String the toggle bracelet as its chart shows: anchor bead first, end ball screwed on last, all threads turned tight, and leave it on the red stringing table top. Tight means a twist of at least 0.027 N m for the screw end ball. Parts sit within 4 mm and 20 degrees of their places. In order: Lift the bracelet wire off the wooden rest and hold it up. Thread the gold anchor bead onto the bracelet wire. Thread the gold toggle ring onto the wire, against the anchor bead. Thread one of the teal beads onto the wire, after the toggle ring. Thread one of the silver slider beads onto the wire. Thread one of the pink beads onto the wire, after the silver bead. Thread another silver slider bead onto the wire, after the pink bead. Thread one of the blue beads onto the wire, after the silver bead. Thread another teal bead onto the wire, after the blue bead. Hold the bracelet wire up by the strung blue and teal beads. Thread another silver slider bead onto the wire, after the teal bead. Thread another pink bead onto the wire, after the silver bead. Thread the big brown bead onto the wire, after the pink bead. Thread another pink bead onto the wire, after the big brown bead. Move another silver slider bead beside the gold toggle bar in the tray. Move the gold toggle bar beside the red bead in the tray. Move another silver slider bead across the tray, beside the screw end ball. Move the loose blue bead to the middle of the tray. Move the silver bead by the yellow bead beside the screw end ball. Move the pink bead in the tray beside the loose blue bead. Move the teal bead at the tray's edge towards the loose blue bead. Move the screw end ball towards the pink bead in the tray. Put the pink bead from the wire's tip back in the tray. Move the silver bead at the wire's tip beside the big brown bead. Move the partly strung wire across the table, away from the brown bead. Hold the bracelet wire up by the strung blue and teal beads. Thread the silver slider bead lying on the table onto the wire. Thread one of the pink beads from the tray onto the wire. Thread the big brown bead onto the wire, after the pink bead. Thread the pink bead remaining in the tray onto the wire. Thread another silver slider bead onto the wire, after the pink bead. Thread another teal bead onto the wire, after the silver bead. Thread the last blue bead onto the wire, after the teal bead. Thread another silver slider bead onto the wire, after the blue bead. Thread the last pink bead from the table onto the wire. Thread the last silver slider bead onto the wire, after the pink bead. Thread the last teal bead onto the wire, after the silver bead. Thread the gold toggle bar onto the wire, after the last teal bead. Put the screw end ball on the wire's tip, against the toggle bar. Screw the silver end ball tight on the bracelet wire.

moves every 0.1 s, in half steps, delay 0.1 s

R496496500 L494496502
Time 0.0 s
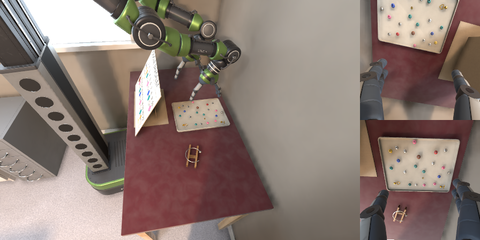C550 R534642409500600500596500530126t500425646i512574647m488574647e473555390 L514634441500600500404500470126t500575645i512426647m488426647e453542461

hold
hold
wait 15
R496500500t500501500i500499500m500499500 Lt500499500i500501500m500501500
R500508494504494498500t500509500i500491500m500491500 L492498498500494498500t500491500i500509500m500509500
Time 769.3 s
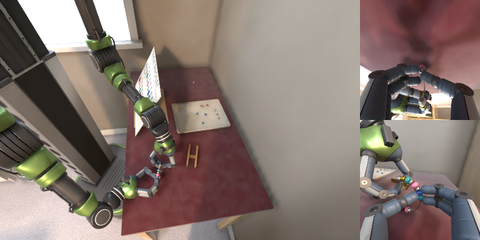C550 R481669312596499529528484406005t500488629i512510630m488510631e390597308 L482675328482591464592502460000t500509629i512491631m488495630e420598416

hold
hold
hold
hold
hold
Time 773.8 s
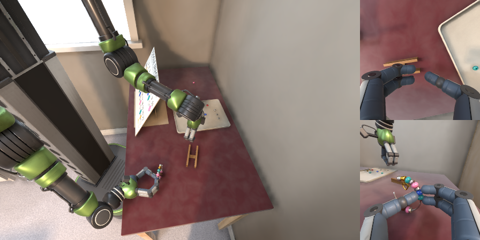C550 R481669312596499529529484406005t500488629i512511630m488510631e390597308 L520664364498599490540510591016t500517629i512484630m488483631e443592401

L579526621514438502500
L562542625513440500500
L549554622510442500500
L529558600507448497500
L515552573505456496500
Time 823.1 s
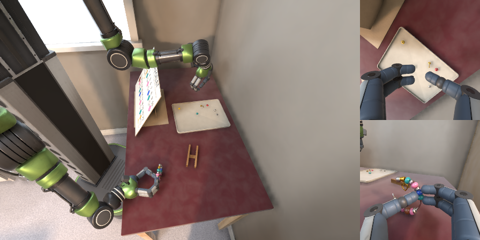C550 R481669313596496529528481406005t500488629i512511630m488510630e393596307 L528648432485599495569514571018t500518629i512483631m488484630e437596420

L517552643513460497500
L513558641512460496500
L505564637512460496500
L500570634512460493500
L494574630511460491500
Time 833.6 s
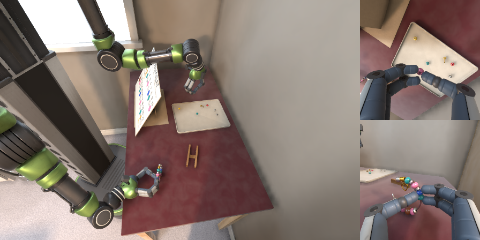C550 R481669313596496529528481406005t500489628i512511630m488510630e393596307 L519646417488598484579519558002t500511629i512489631m488494630e426597420

L459500356488530494500
L457506357489530493500
L456510359489530493500
L454514360489530493500
L450518361489530493500
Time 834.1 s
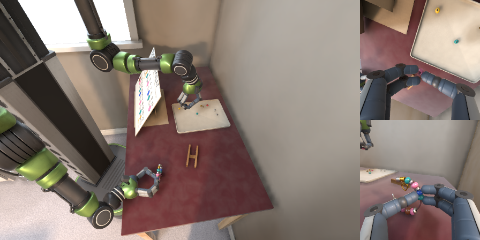C550 R481669313596496529528481406005t500489628i512511630m488510630e393596307 L512647390488597481590519540002t500511629i512489631m488494630e420598419

L447524363488532492500
L444528366488532492500
L442532367488534489500
L439536370488534489500
L437540371487536487500
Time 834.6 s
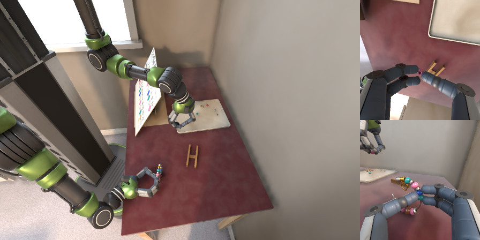C550 R481669312596496529528481406005t500489628i512511630m488510630e393596307 L502652363489597477597515519002t500511629i512489631m488494630e418598419

L434544376489538486500
L432548380487540484500
L431552389488544482500
L437550402487544480500
L445546419487546480500
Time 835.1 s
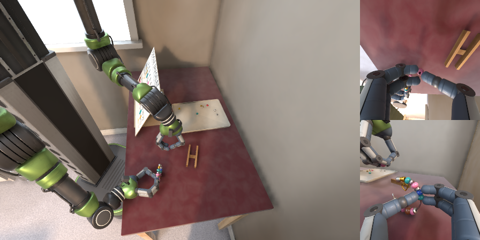C550 R481669312596496529528481406005t500489628i512511630m488510630e393596307 L490661340492596473600506492002t500511629i512489631m488494630e417598419

L458538441488542479500
L472532461489536480500
L482530478492526486500
L490528488
L495524491497506497500
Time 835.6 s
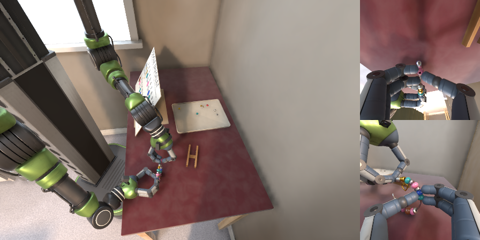C550 R481669312596496529528481406005t500489628i512511630m488510630e393596307 L483668330497595468595493469002t500511629i512489631m488494630e416598420

L498520494
L499512496
hold
hold
hold
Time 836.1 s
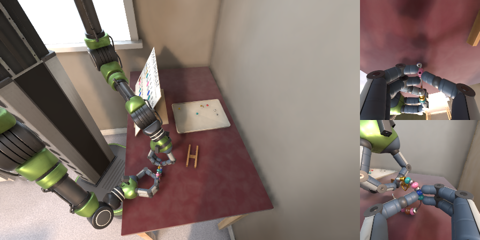C550 R481669312596496529528481406005t500489628i512511630m488510630e393596307 L483671329497595468594492467002t500511629i512489631m488494630e417598419

hold
hold
L500500503
hold
hold
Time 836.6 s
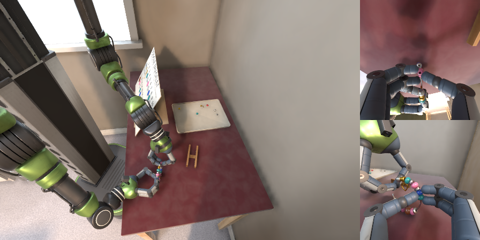C550 R481669312596496529528481406005t500489628i512511630m488510630e393596307 L483671329497595468594492467002t500511629i512489631m488494630e417598419

hold
hold
hold
hold
hold
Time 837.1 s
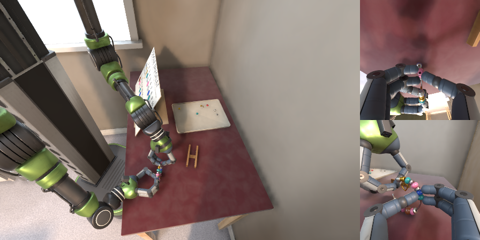C550 R481669312596496529528481406005t500489628i512511630m488510630e393596307 L483671329497595468594492467002t500511629i512489631m488494630e417598419

hold
hold
hold
L496504501
L493508498
L493510498
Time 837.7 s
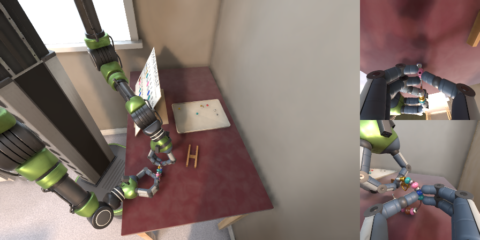C550 R481669312596496529528481406005t500489628i512511630m488510630e393596307 L483671329497595468594492467002t500511629i512489631m488494630e417598419

L495510497
L497510497
L497508497
L499506498
L499504498
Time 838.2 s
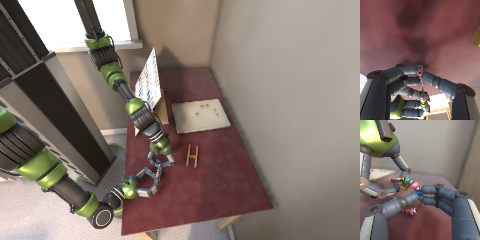C550 R481669312596496529528481406005t500489628i512511630m488510630e393596307 L482673328497595468594492467002t500511629i512489631m488494630e418598418

hold
hold
L498500501
hold
hold
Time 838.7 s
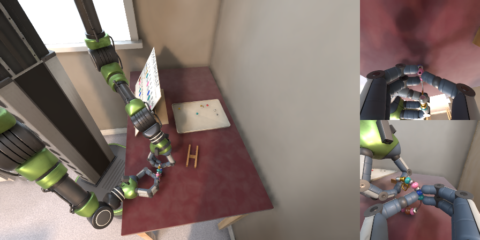C550 R481669312596496529528481406005t500489628i512511630m488510630e393596307 L482674328497595468594492467002t500511629i512489631m488494630e418598418

hold
hold
Rt500503499m500495497
hold
hold
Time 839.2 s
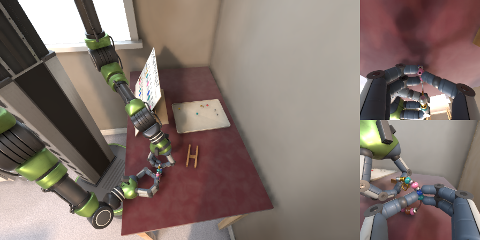C550 R481669312596496529528481406005t500489628i512511630m488510630e393596307 L482674328497595468594492467002t500511629i512489631m488494630e418598418

hold
hold
hold
hold
hold
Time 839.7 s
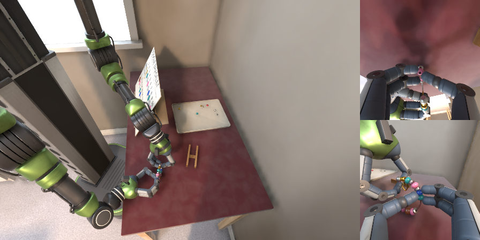C550 R481669312596496529528481406005t500488629i512511630m488510630e393596307 L482674328497595468594492467002t500511629i512489631m488494630e418598418

hold
hold
hold
hold
hold
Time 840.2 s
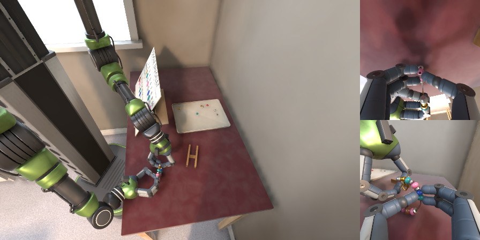C550 R481669312596496529528481406005t500488629i512511630m488510630e393596307 L482674328497595468594492467002t500511629i512489631m488494630e418598418

L498502501
L499504498
L499508498
L497508497
hold
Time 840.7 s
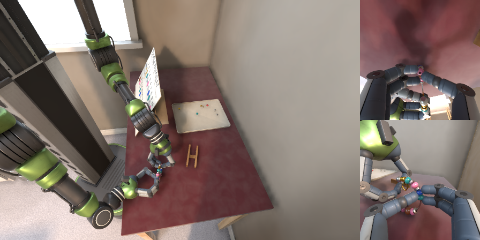C550 R481669312596496529528481406005t500488629i512511630m488510630e393596307 L482675328497595468594492467002t500511629i512489631m488494630e418598418

L497504500
hold
hold
hold
hold
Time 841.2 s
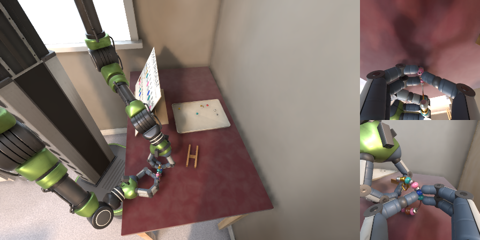C550 R481669312596496529528481406005t500488629i512511630m488510630e393596307 L482676327497595468594492467002t500511629i512489631m488494630e418598417

hold
hold
hold
hold
hold
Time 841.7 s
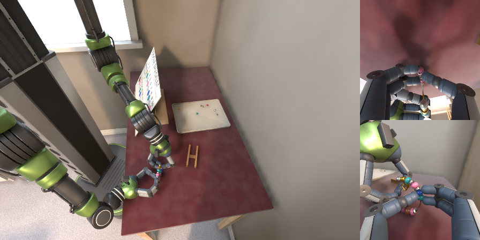C550 R481669312596496529528481406005t500488629i512511630m488510630e393596307 L482676327497595468594492467002t500511629i512489631m488494630e418598417

hold
hold
hold
hold
hold
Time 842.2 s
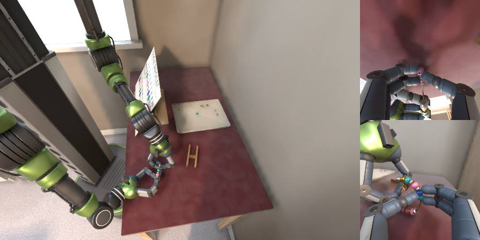C550 R481669312596496529528481406005t500488629i512511630m488510630e393596307 L482676327497595468594492467002t500511629i512489631m488494630e418598417

hold
hold
hold
hold
hold
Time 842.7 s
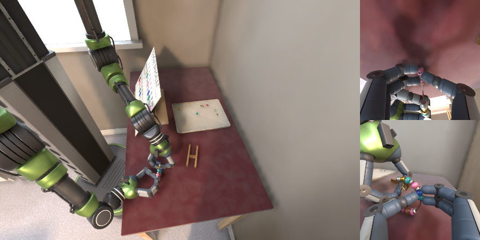C550 R481669312596496529528481406005t500488629i512511630m488510630e393596307 L482676327497595468594492467002t500511629i512489631m488494630e418598417

R498496501 L500498500
R500494500 L500496500
L500494500
R499492498 L499494498498500501500
R497494497 L497498497494500502500
R495496497 L496502495488500502500
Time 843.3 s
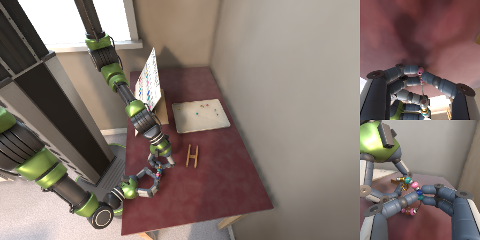C550 R481668312596496529528481406005t500488629i512511630m488510630e392596307 L482675327497595468594492467002t500511629i512489631m488494630e418598417

R496498495 L495506494484500503500
R496498495 L494506492481500502500
L497504493484500503500
L497502497490500500500
hold
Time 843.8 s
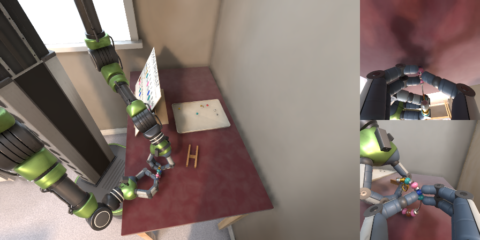C550 R481668311596496529528481406005t500488629i512511630m488510630e391596307 L481676325495591459594491468002t500511629i512489631m488494630e418598418

hold
hold
hold
hold
hold
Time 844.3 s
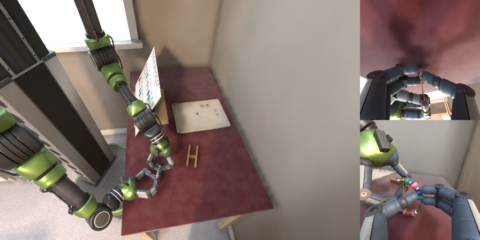C550 R481668311596496529528481406005t500488629i512511630m488510630e391596307 L481676325495590458594490468002t500511629i512489631m488494630e417598418

hold
hold
hold
hold
hold
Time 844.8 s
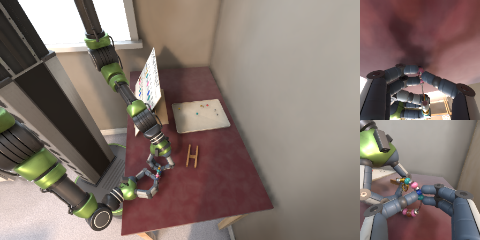C550 R481668311596496529528481406005t500488629i512511630m488510630e391596307 L481677325495590458594490468002t500511629i512489631m488494630e417598418

Rt500504498i500496498m500496498
hold
hold
hold
hold
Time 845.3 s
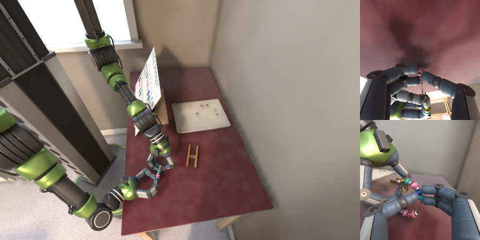C550 R481668311596496529528481406005t500488629i512510630m488510630e391596307 L481677325495590458594490468002t500511629i512489631m488494630e417598418

hold
hold
hold
hold
hold
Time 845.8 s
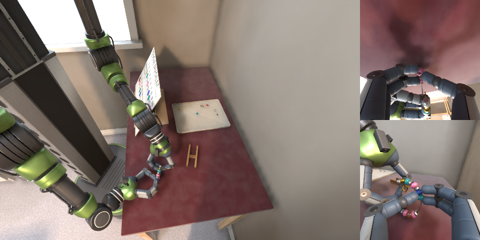C550 R481668311596496529528481406005t500488629i512510630m488510630e391596307 L481677325495590458594490468002t500511629i512489631m488494630e417598418

hold
hold
hold
hold
hold
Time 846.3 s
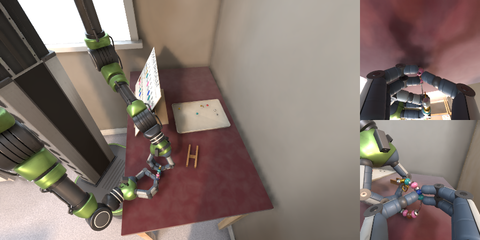C550 R481668311596496529528481406005t500488629i512510630m488510630e391596307 L481677325495590458594490468002t500511629i512489631m488494630e417598418

hold
hold
hold
hold
hold
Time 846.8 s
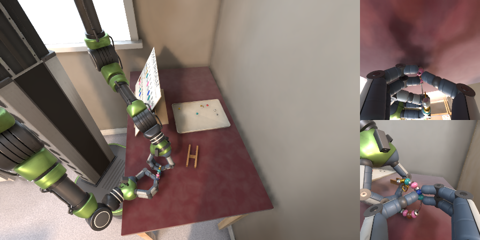C550 R481668311596496529528481406005t500488629i512510630m488510630e391596307 L481677325495590458594490468002t500511629i512489631m488494630e417598418

hold
hold
hold
hold
hold
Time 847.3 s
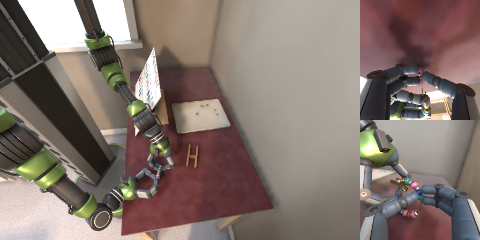C550 R481668311596496529528481406005t500488629i512510630m488510630e391596307 L481677325495590458594490468002t500511629i512489631m488494630e417598418

hold
hold
hold
hold
hold
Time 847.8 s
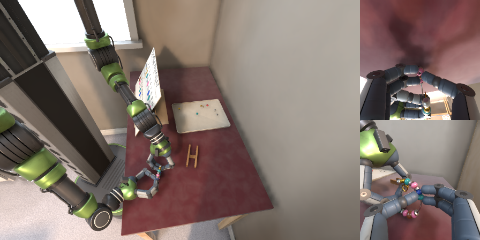C550 R481668311596496529528481406005t500488629i512510630m488510630e391596307 L481677325495590458594490468002t500511629i512489631m488494630e417598418

hold
hold
hold
hold
hold
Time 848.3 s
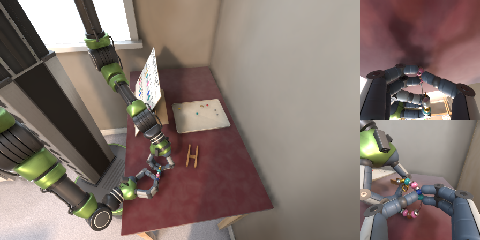C550 R481668311596496529528481406005t500488629i512510630m488510630e391596307 L481677325495590458594490468002t500511629i512489631m488494630e417598418

hold
hold
hold
hold
hold
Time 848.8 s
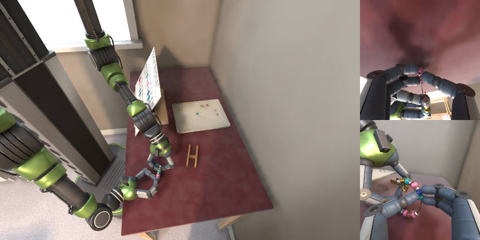C550 R481668311596496529528481406005t500488629i512510630m488510630e391596307 L481677325495590458594490468002t500511629i512489631m488494630e417598418

hold
hold
hold
hold
hold
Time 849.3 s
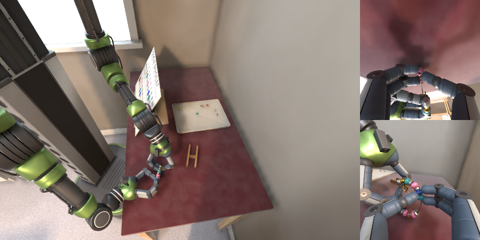C550 R481668311596496529528481406005t500488629i512510630m488510630e391596307 L481677325495590458594490468002t500511629i512489631m488494630e417598418

hold
hold
hold
hold
hold
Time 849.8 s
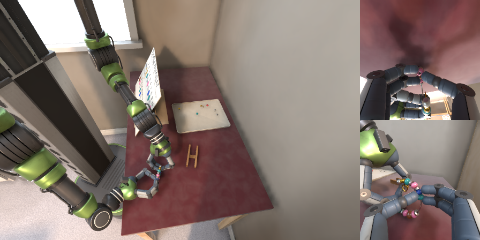C550 R481668311596496529528481406005t500488629i512510630m488510630e391596307 L481677325495590458594490468002t500511629i512489631m488494630e417598418

hold
hold
hold
hold
hold
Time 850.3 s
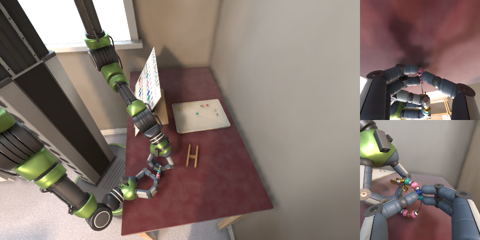C550 R481668311596496529528481406005t500488629i512510630m488510630e391596307 L481677325495590458594490468002t500511629i512489631m488494630e417598418

hold
hold
hold
hold
hold
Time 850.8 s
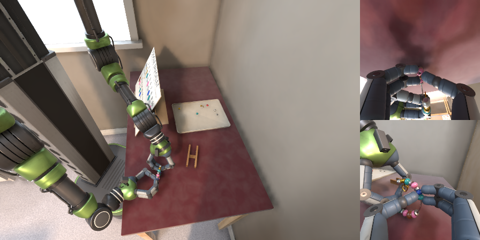C550 R481668311596496529528481406005t500488629i512510630m488510630e391596307 L481677325495590458594490468002t500511629i512489631m488494630e417598418

hold
hold
hold
hold
hold
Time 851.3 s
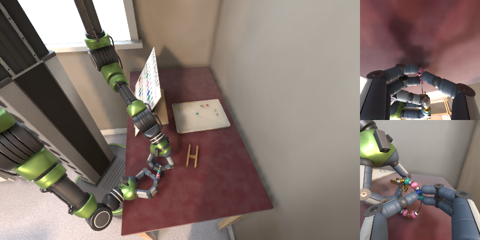C550 R481668311596496529528481406005t500488629i512510630m488510630e391596307 L481677325495590458594490468002t500511629i512489631m488494630e417598418

hold
hold
hold
hold
hold
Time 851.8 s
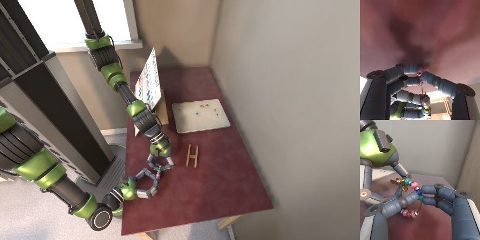C550 R481668311596496529528481406005t500488629i512510630m488510630e391596307 L481677325495590458594490468002t500511629i512489631m488494630e417598418

hold
hold
hold
hold
hold
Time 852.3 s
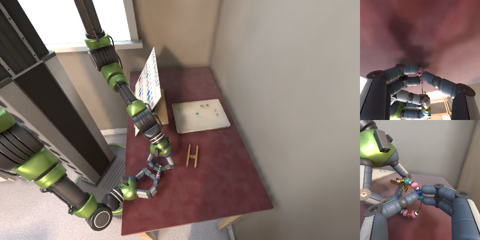C550 R481668311596496529528481406005t500488629i512510630m488510630e391596307 L481677325495590458594490468002t500511629i512489631m488494630e417598418

hold
hold
hold
Rt500505498i500497499
hold
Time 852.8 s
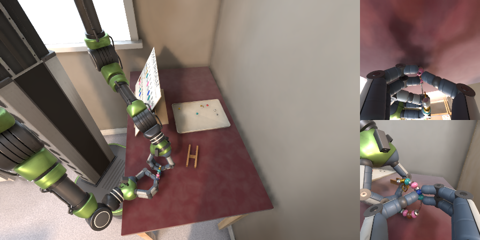C550 R481668311596496529528481406005t500488629i512510630m488510630e391596307 L481677325495590458594490468002t500511629i512489631m488494630e417598418

hold
hold
hold
hold
hold
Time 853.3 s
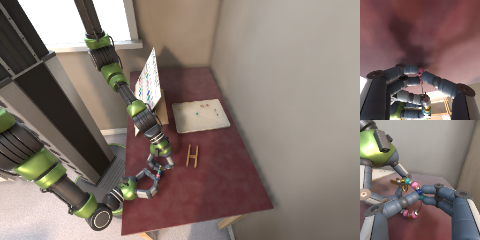C550 R481668311596496529528481406004t500490628i512511631m488511631e391596307 L481677325495590458594490468002t500511629i512489631m488494630e417598418

hold
hold
Rt500503498i500496497m500495496
hold
hold
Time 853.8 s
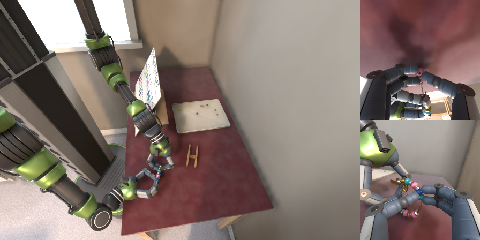C550 R481668311596496529528481406004t500490628i512511631m488511631e391596307 L481677325495590458594490468002t500511629i512489631m488494630e417598418

hold
hold
hold
hold
hold
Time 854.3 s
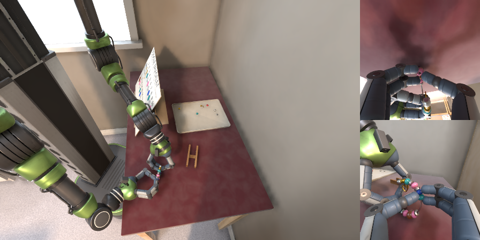C550 R481668311596496529528481406004t500489628i512511631m488511630e391596307 L481677325495590458594490468002t500511629i512489631m488494630e417598418

hold
hold
hold
hold
hold
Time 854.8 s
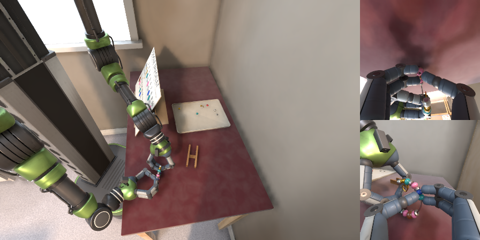C550 R481668311596496529528481406004t500489628i512511631m488511630e391596307 L481677325495590458594490468002t500511629i512489631m488494630e417598418

hold
hold
hold
hold
hold
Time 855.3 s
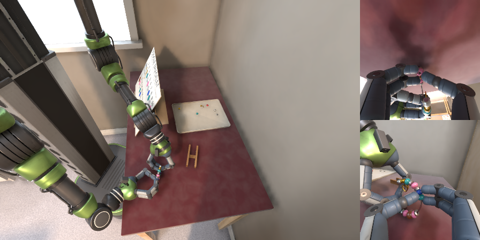C550 R481668311596496529528481406004t500489628i512511631m488511630e391596307 L481677325495590458594490468002t500511629i512489631m488494630e417598418

hold
hold
Rt500502500i500495497m500495498
hold
hold
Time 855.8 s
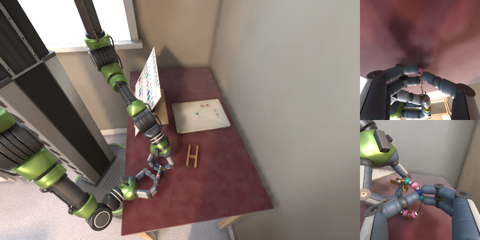C550 R481668311596496529528481406004t500489628i512511631m488511630e391596307 L481677325495590458594490468002t500511629i512489631m488494630e417598418

hold
hold
hold
hold
hold
